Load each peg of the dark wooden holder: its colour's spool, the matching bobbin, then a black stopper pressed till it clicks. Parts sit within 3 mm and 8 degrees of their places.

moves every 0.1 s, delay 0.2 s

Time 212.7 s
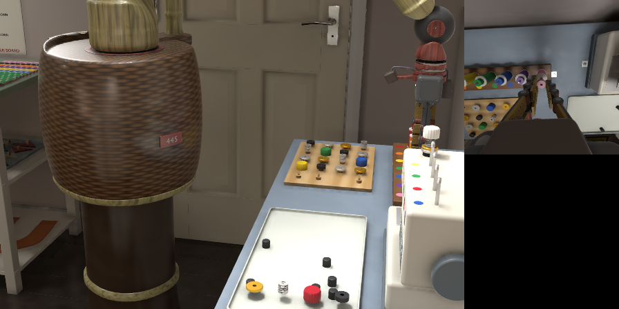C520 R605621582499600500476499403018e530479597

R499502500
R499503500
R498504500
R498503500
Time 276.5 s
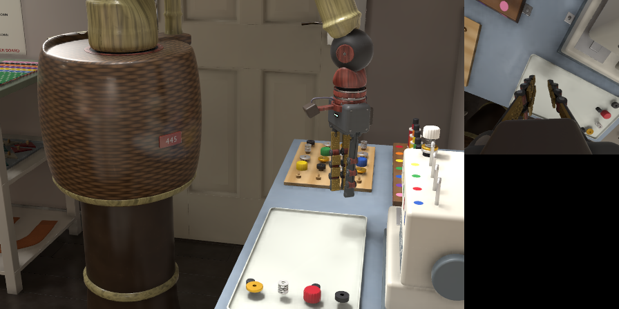C520 R554629546500600500530500405028e508469571

R477506449499490500500
R478507448499490500500
R481507447499490500500
R483507446499490500500
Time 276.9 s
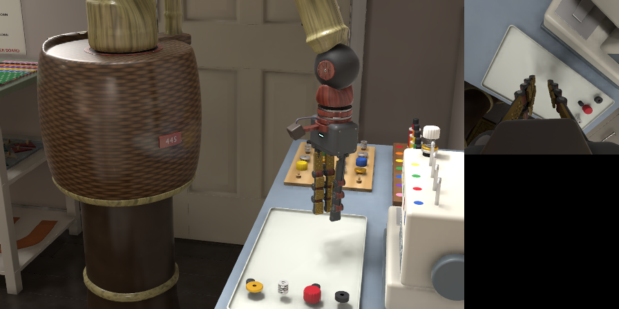C520 R544633526500600500544500410028e503473558

R486507446499490500500
R488507447499490500500
R490507454499490500500
R493508463499491500500
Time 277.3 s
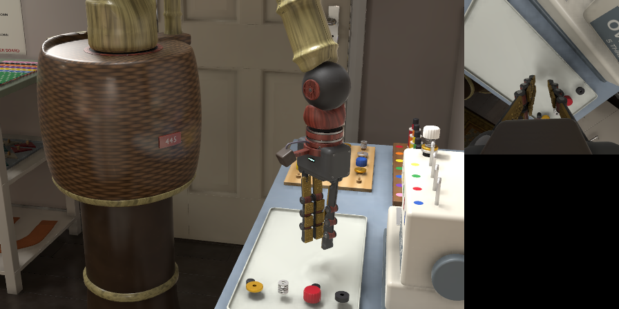C520 R538636504500600500556500417028e498481546

R496509477499494500500
R498509488
R500505496
R500501499
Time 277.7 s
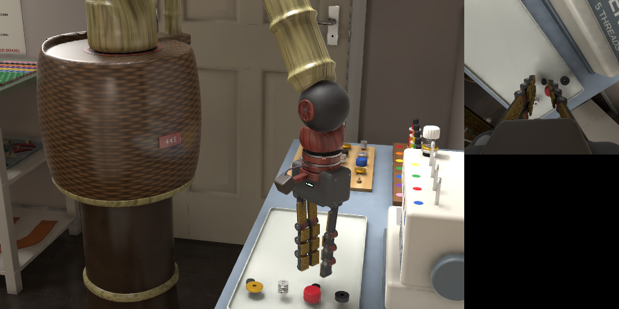C520 R536640490500600500565501424028e496488540

hold
hold
hold
hold
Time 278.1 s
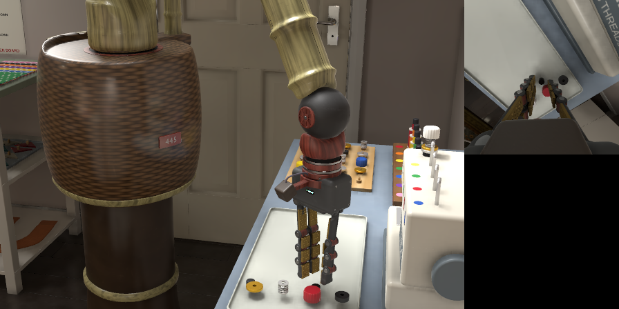C520 R536642490500600500565500424028e496488540

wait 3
R499506501
R499512501
R499514501
R500510500500500500487
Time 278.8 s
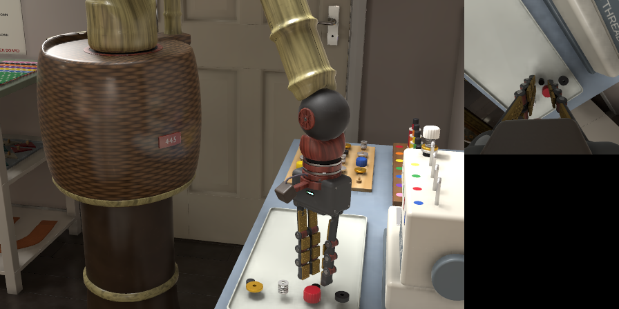C520 R536644490500600500565500424028e497491539

R500505500
R499502501
hold
hold
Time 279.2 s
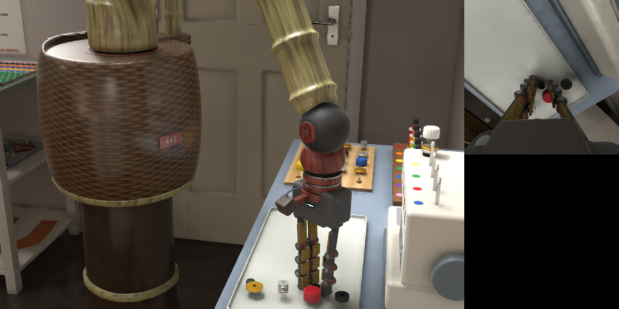C520 R536648490499600500565500424026e497493539

R499498501500500500480
hold
hold
hold
